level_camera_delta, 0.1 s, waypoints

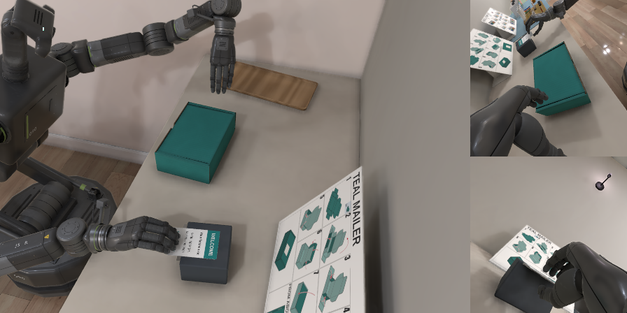R -120 799 506, 88 47 -8, 47 -88 -5, 24, tips 15 28 125, 21 66 125, 4 66 125, -12 67 122, -27 69 109. L -31 719 1071, -3 99 11, 4 -11 99, 96, tips 15 12 123, 21 -106 124, 4 -107 126, -13 -106 122, -28 -104 102. Base. Camera 1674, 3 71 70, 100 -4 0

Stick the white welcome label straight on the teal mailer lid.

R508500500500499500499t500500500i500500500m500500500r500500500l500500500 L500499499t500500501i500500500m500500500r500500500l500499500 B500500500
